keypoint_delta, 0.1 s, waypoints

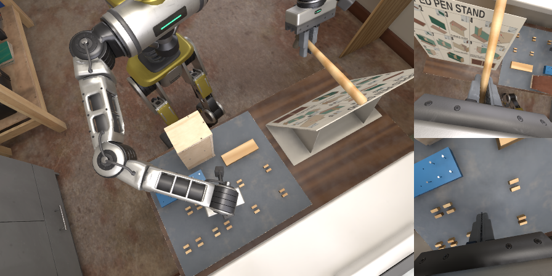R 10 738 39, 0 100 1, 94 -1 34, 1. L 250 488 434, 20 92 -34, -89 3 -46, 12. Base. Camera 806, -6 94 34, 100 6 0

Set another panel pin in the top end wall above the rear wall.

R464474487520500529513497522 L500500501510499504488500493 B500500500
